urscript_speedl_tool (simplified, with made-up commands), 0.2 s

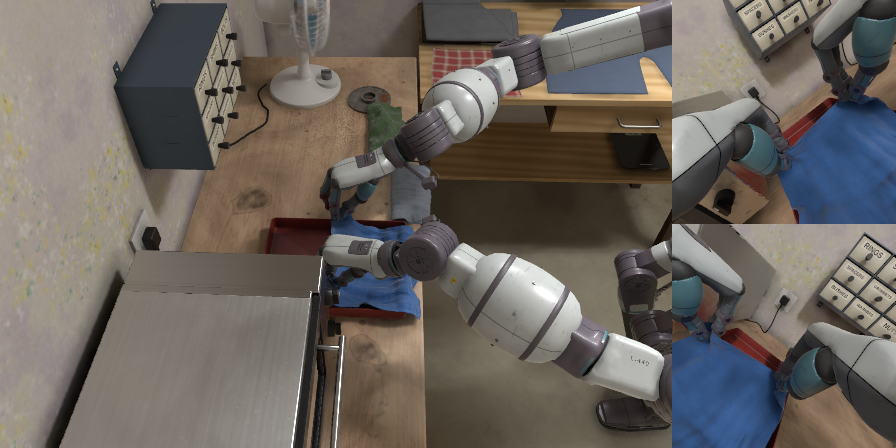R -34 928 884, -35 94 -3, -93 -35 -12, 0, tips 21 51 153, 30 63 155, 5 59 154. L -46 948 718, -32 94 10, 90 34 -27, 0, tips 20 -47 154, 31 -62 155, 6 -60 155. Base. Camera 1855, -3 74 67, 100 4 0

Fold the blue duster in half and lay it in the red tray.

right: speedl(in_tool([-0.004, 0.010, 0.004, 0.00, 0.00, 0.00]), a=5)
right: rq_move(255)
right: set_thumb([0.000, 0.000, 0.000])
right: set_index([0.000, 0.000, 0.000])
right: set_middle([0.000, 0.000, 0.000])
left: speedl(in_tool([0.000, -0.011, 0.004, 0.00, 0.00, 0.00]), a=5)
left: rq_move(255)
left: set_thumb([0.000, 0.000, 0.000])
left: set_index([0.000, 0.000, 0.000])
left: set_middle([0.000, 0.000, 0.000])
set_base([0.000, 0.000, 0.00])
